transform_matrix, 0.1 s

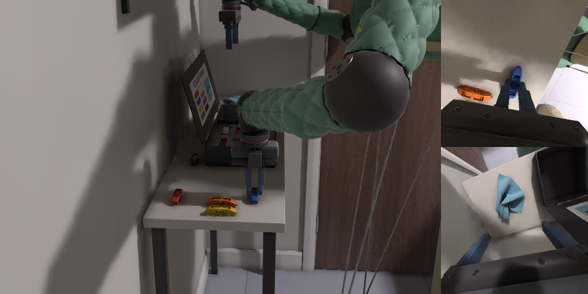R 644 -449 255, 0 0 -100, 0 100 0, 110. L 451 281 25, 0 0 -100, -99 -15 0, 17. Base. Camera 274 1470 593, 20 -91 -35, -98 -21 -2
right matrix: -1.000 0.000 -0.003 0.644 0.000 1.000 0.001 -0.449 0.003 0.001 -1.000 0.255; gripper: 0.110
left matrix: 0.152 -0.988 0.000 0.451 -0.988 -0.152 0.000 0.281 0.000 0.000 -1.000 0.025; gripper: 0.017
base: 0.000 0.000 0.000

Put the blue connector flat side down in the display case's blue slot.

right matrix: -1.000 0.000 -0.001 0.644 0.000 1.000 0.001 -0.449 0.001 0.001 -1.000 0.255
left matrix: 0.152 -0.988 0.001 0.451 -0.988 -0.152 0.000 0.280 0.000 -0.001 -1.000 0.050; gripper: 0.000
